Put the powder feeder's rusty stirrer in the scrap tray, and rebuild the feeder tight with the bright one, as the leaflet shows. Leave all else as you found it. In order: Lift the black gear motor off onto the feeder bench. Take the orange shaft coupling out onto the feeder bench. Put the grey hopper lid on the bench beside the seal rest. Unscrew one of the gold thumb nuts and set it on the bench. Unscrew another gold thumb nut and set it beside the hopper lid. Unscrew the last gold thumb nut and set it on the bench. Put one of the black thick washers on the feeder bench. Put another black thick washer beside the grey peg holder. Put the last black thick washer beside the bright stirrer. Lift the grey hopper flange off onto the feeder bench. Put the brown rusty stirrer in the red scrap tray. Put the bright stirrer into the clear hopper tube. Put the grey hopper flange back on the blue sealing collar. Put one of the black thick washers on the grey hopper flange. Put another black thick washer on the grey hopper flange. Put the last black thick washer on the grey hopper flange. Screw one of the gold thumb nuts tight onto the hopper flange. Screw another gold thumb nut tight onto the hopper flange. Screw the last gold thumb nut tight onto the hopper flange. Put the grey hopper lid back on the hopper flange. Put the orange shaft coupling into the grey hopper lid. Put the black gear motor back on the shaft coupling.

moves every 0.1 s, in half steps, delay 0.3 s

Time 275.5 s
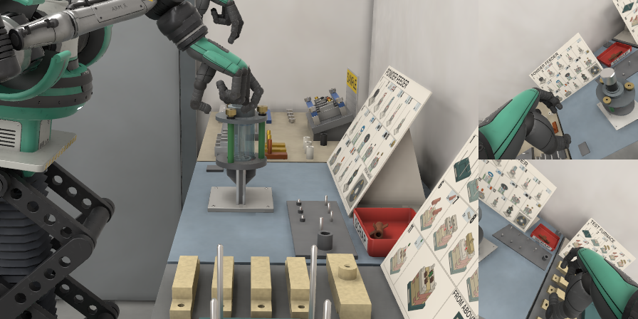C515 R490558534500600500600500500032t516514609i516579609m506543574r490540566l479539559e410526470 L482535641500600500400500500050t515486624i524421626m507421625r490460566l478461560e423508716

done
